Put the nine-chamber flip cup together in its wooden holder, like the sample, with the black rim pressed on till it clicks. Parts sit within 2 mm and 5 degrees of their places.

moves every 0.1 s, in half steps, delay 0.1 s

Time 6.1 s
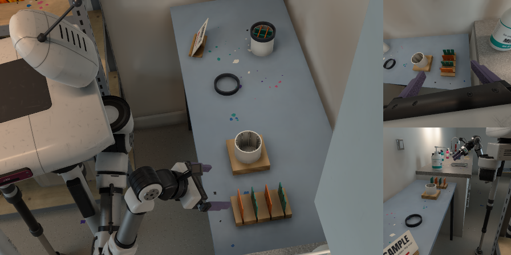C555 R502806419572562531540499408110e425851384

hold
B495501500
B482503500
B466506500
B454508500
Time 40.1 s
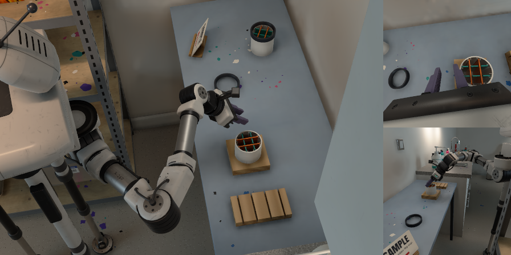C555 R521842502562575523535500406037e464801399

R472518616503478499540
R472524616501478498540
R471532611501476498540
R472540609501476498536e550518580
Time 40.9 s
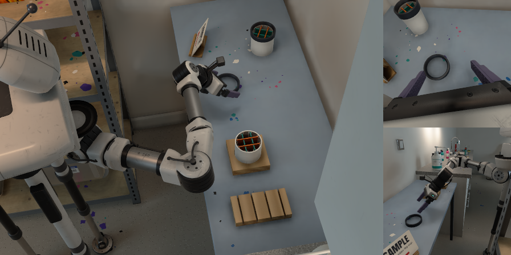C555 R510855547553573543562501421110e487807430

R485526548
R495510519
R499502504
hold
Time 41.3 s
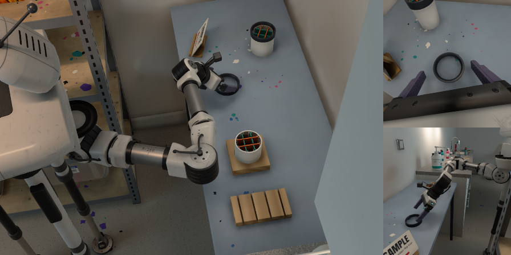C555 R507860555551573546566501425110e490811439

hold
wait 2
R509520506
R516538513
R522548520
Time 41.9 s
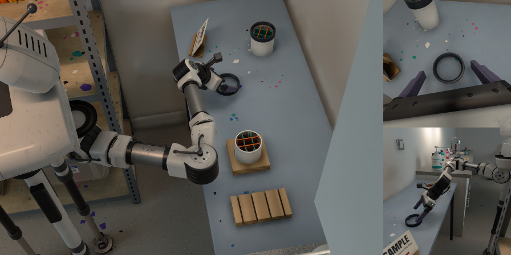C555 R508862556551573546566501425110e490812439

R521542519500498500460
R513528511500498500460
R506512502500500500460
R500502500
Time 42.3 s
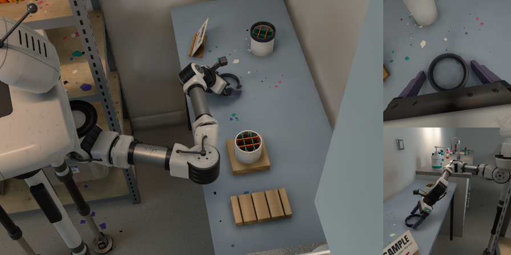C555 R512870559551573546567501426108e491817442

R500500500500500500460
R499500502500500500460
R500500500500500500490
R500500500500500500490
R500500500500500500490
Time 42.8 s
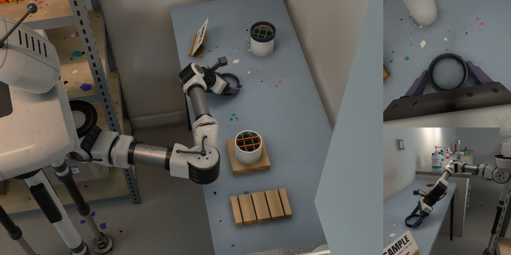C555 R512870559551573546567501425090e491818442

hold
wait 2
R501470498500504500500
R502438494500508500500e500458500
R504410480500514500500e496438494
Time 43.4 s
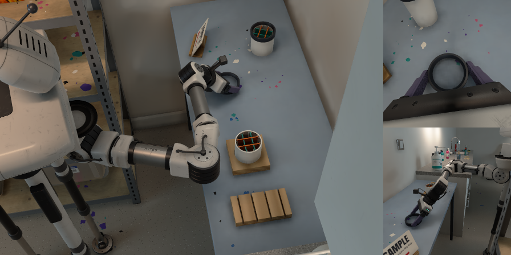C555 R512866559552573545565501424090e491817442

R508404462500518500500
R513412441500520500500
R516426422500522500500
R520444407500524500500
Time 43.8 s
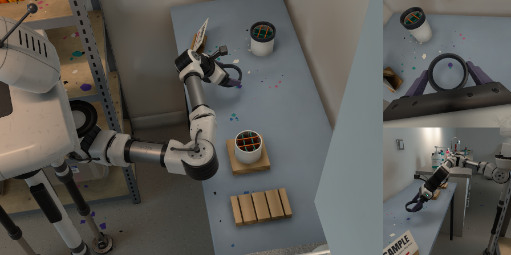C555 R514848550557573539556501417090e489805438

R521458397500526500500
R524474391498524499500
R522484388498522499500
R522492388500520500500
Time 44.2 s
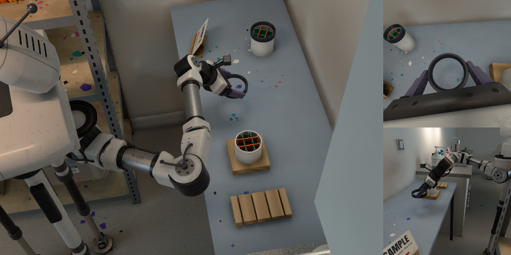C555 R518840529563573529541501409090e483801424

R521496388500520500500e445502416
R521500388499518502500e439498420
R520502390497518501500e439502426
R522504388500518500500e434508429
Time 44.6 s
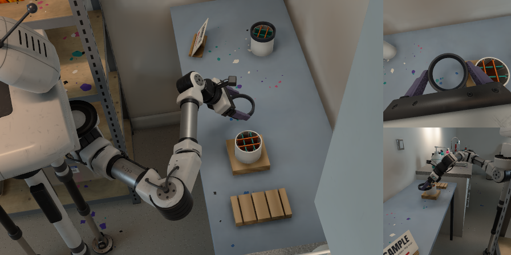C555 R522840506565573520529501404090e472801407

R522504390500518500500e433512435
R517502403500516500500
R513500423500512500500
R509500454498508499500
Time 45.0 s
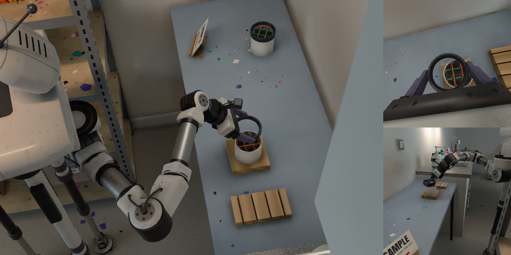C555 R526840486567573513518501402090e459803394

R506500479
hold
hold
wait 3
R498516499
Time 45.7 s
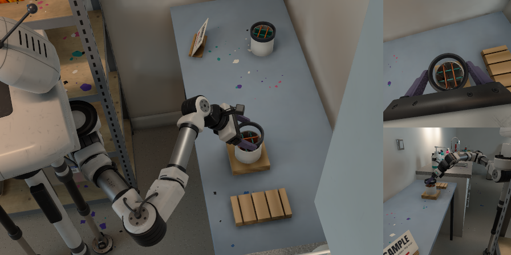C555 R527840482568573511515500401090e455804391

R498530499500498500500
R497534501
R499528502
R499524502
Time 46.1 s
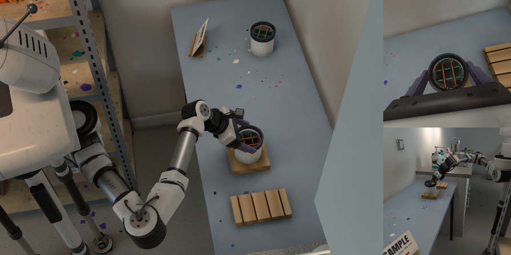C555 R527845482568573511516500401090e455806391

R500520500
R500520500499500502500
R500518500500500504500
R500524500
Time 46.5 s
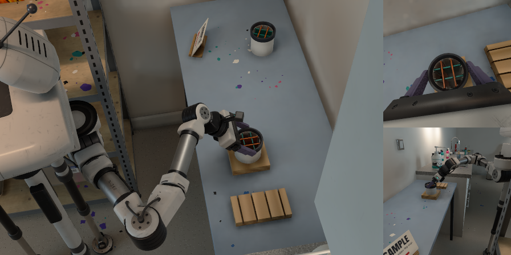C555 R527848482568573511516500401090e455808391

R500528500498500506500
R500530500
R500526500
R500512500499500504500
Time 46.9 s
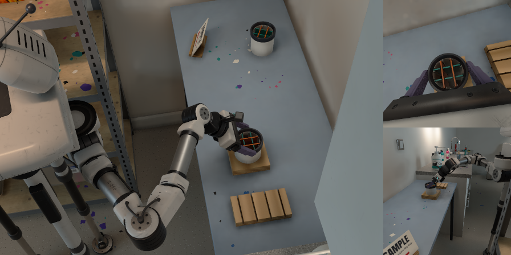C555 R527849482568572511516500401090e455809391

R500498500499500502500
R500494500
R500492500
hold
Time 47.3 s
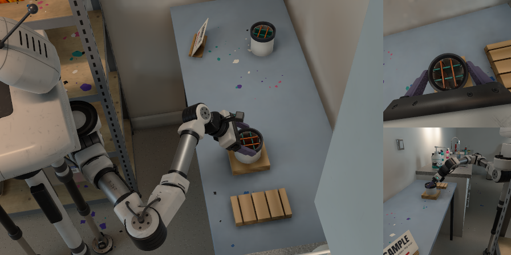C555 R527848482568573511516500401090e455809390

hold
hold
R500504500
R500508500500500500520
hold
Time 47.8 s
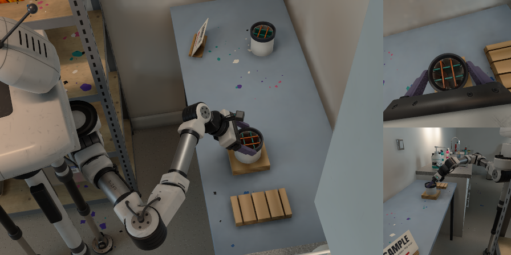C555 R527848482568573511516500401090e455808391

hold
hold
hold
hold
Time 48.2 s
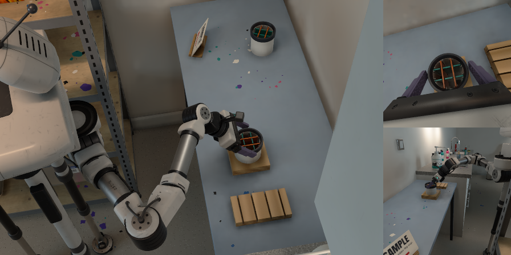C555 R527849482568573511516500401106e455809391

R498496499
R492478499
R482456497
R467434496
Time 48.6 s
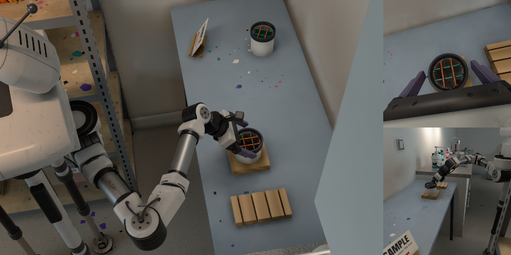C555 R526847482568573511516500401110e455808390

R458422492
R456422491e470454488
R460432493
R475458497
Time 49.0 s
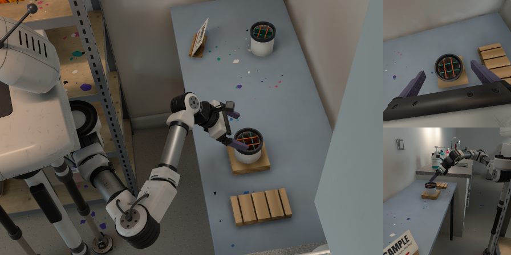C555 R519833480568573511516500401110e450800389

hold
hold
hold
hold
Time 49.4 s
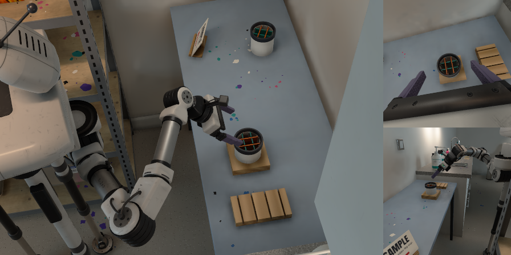C555 R516828480568573511516500401110e449797388

hold
hold
hold
hold
